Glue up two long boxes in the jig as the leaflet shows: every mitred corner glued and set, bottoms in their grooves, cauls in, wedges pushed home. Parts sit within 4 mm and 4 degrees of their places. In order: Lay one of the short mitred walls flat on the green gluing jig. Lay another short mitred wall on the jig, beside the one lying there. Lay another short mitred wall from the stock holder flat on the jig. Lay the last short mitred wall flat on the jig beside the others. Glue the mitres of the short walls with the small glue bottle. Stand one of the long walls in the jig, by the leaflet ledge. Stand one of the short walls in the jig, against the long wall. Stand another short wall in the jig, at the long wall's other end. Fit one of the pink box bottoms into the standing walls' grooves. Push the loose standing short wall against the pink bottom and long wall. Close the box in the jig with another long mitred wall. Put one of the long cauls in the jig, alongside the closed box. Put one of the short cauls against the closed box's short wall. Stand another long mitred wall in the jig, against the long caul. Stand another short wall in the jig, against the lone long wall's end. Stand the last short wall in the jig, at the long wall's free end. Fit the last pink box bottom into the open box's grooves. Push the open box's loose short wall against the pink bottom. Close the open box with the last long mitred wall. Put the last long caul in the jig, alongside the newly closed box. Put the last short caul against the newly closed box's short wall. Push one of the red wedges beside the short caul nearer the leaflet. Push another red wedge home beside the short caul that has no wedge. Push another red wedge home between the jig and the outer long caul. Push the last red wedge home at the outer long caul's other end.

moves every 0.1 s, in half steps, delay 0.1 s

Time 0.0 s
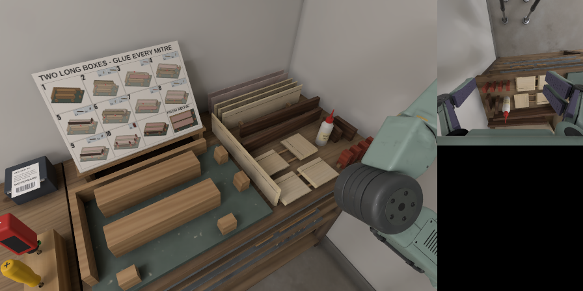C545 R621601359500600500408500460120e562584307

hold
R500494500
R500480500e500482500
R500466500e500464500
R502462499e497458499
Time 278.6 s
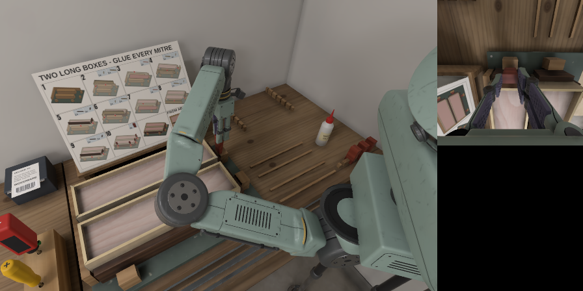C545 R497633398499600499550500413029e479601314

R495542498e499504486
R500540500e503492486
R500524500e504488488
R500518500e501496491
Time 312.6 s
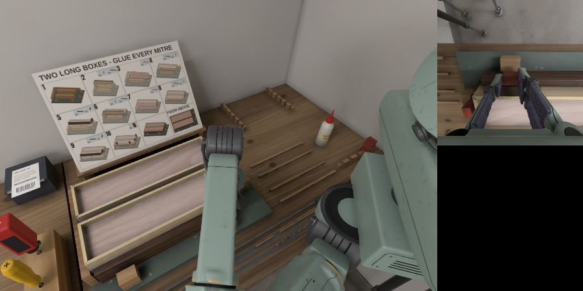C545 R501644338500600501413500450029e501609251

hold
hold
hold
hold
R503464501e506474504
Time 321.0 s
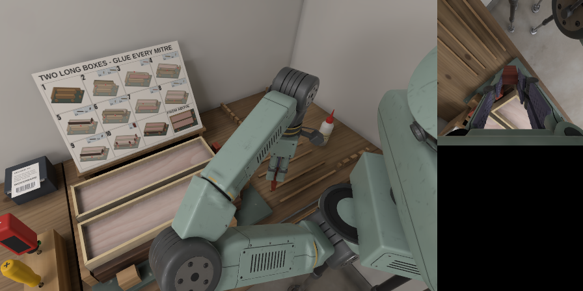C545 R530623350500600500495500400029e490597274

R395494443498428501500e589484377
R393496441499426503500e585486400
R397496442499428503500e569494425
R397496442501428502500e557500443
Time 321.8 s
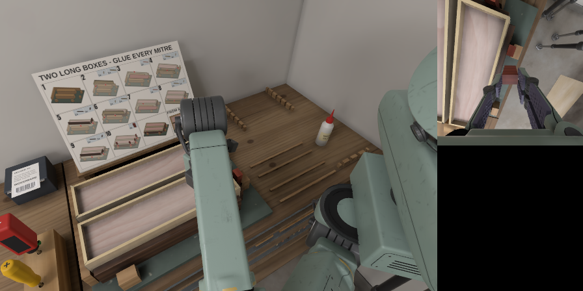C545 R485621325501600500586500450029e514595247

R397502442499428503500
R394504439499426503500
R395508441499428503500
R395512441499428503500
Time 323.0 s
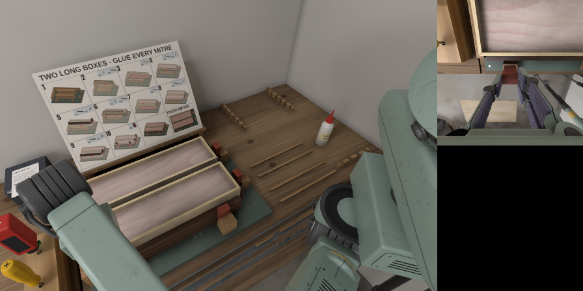C545 R442630300500600500587501549029e511594249

hold
hold
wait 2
R500496500503500501500
R502496499505500502500
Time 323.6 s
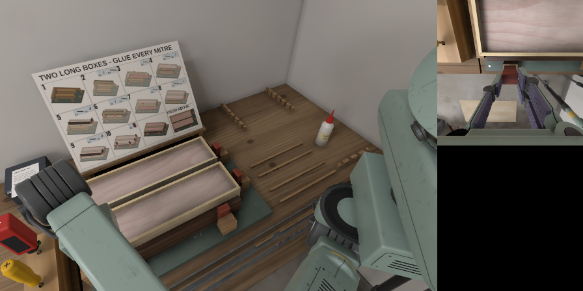C545 R441630300500600500587500549029e511594249

R502512499
R499528503
R495526509
R493518514
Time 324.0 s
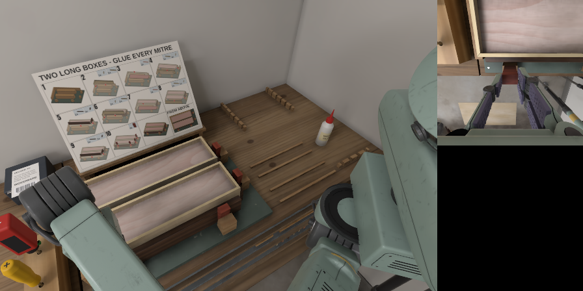C545 R441633301499600502587500549029e512596247

R494528511
R498544505
R498540501
R500526500
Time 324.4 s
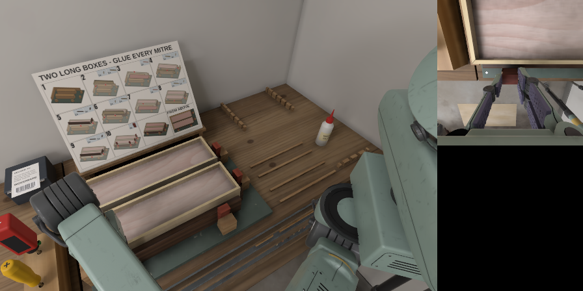C545 R440640302499600502587500549029e510599247

R500516500
R500516500
R500516500
hold
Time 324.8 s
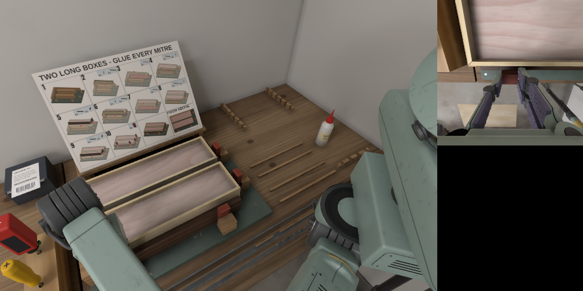C545 R440642303499600502587500550029e510600247

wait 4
R500516500
R500520500
R499524498
R499528498
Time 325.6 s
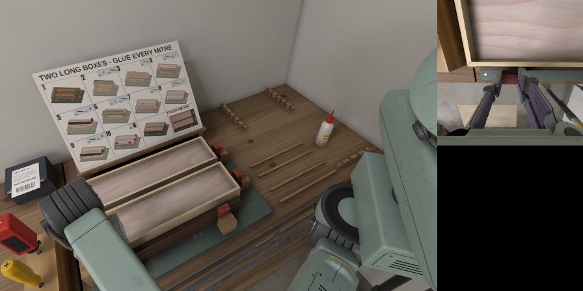C545 R440643303498600502587501549029e510600246

hold
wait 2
R499512498
R499502498501500497510
R501500497501500497509
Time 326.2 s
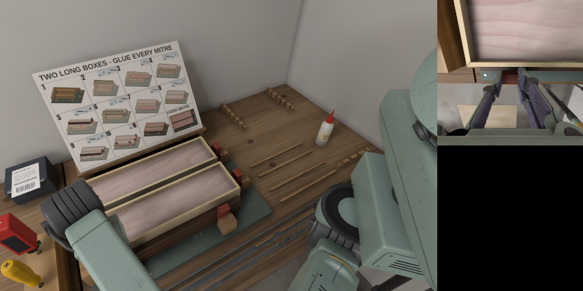C545 R440643303498600502587500549029e510601246

hold
hold
hold
hold
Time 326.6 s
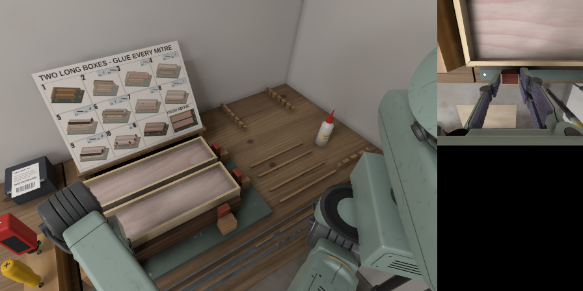C545 R440643302499600503587499549038e510601246

R498484501496500500500
R499472503495500498500
R499476503
R500492500
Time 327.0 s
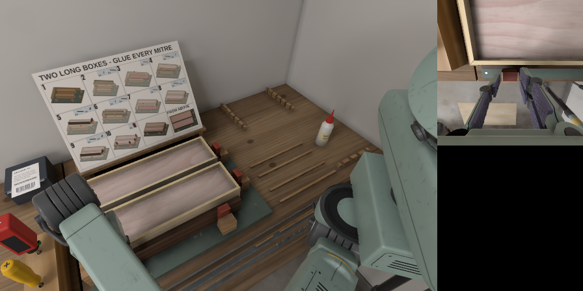C545 R440639303500600501587500550038e510598248

R500500500498500501500
R500500500
R500500500500500500462
hold
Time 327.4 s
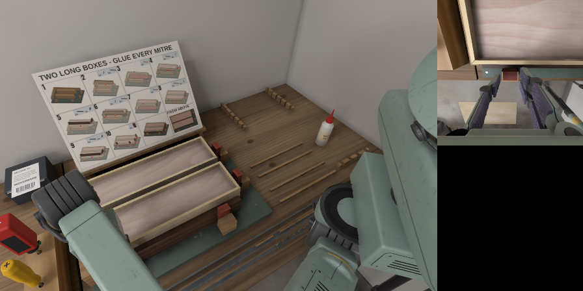C545 R440639303500600500587500549037e510598248

hold
hold
hold
hold
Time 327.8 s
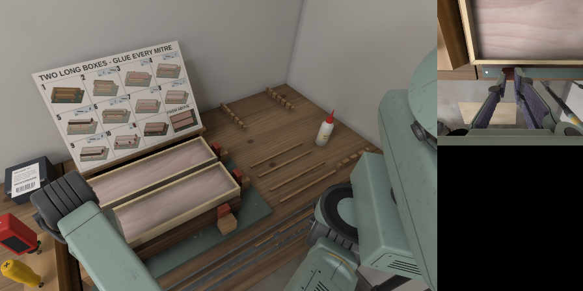C545 R440639303500600500587500550006e510598248

hold
hold
hold
hold
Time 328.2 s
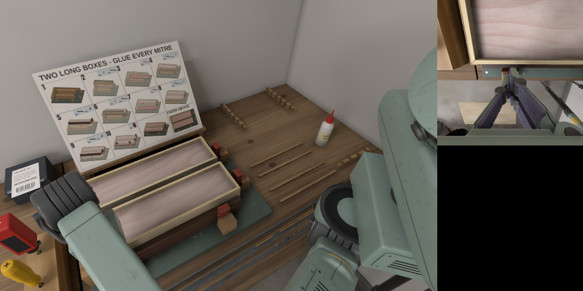C545 R440639303500600500587500550000e510598248

R500508500
R500516500
R500520500
R500520500
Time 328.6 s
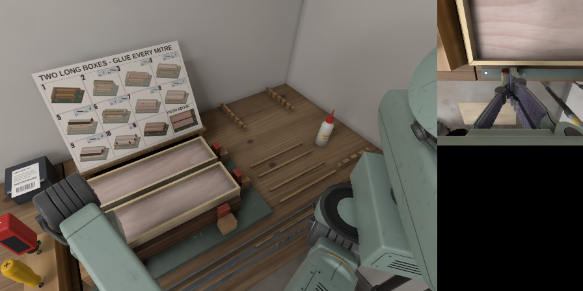C545 R440641303500600500587500550000e509599248

R500522500
R500528500
R500530500
hold
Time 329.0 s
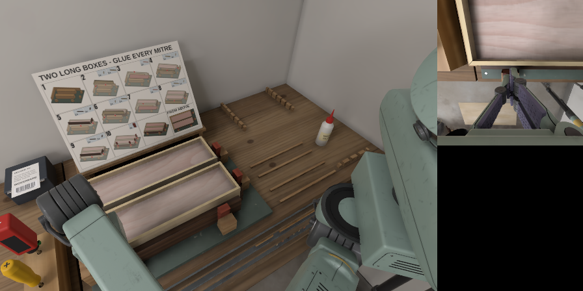C545 R440641303499600500587501550000e510599247

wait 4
R498534501
R498538501
hold
hold
hold
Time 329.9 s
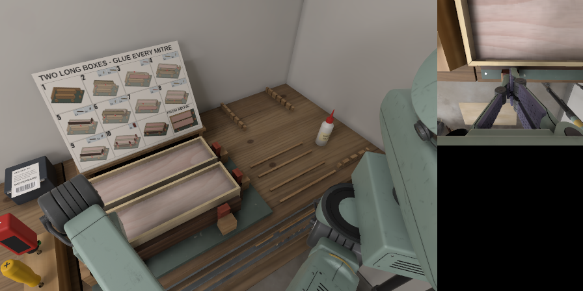C545 R440642303499600500587501550000e509599247

R499506498
R499478498
R500458496
R506450493
R505458491
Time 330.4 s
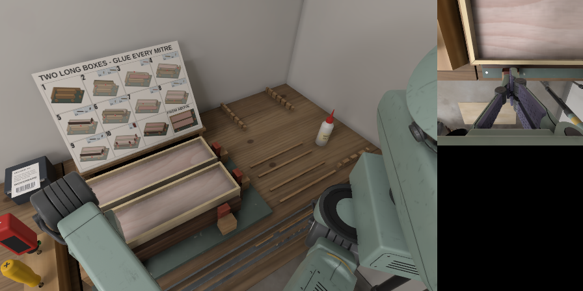C545 R441635302500600500587500550000e510596248

R503466492500500500540
R505466491500500500540
R505466491500500500540
R505466491500500500540
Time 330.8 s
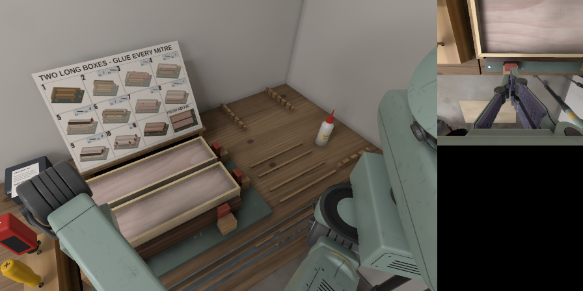C545 R442629300500600500587500549007e512593249

R505468491500500500540
R505470491498500501540
R504470490497500499540
R505470491499500498540
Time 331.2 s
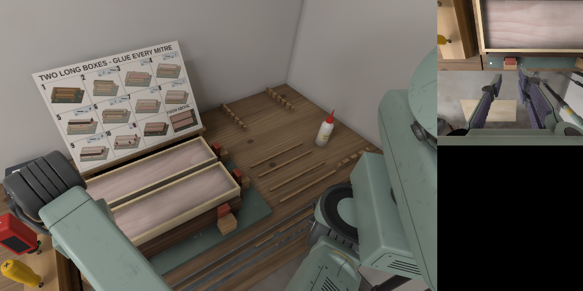C545 R443622299499600500587501549042e513590250

R504472494500500500534
R502482495
R501492497500500500500
hold
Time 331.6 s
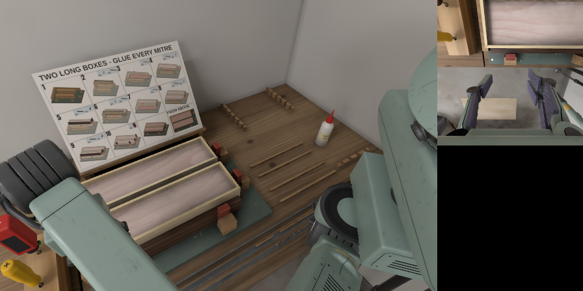C545 R443617297500600500587500550077e513589250

hold
hold
hold
hold
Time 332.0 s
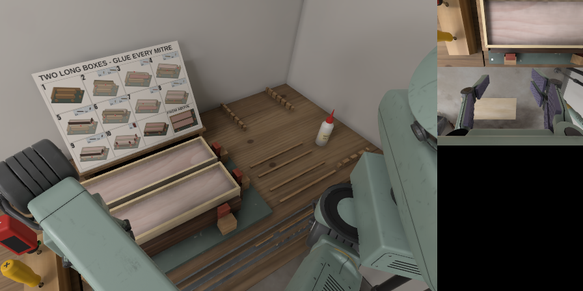C545 R443617297500600500587500549080e513589250

hold
hold
hold
hold
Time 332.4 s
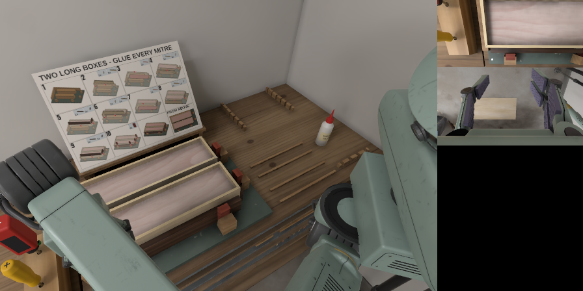C545 R443617297500600500587500549080e513589250

done
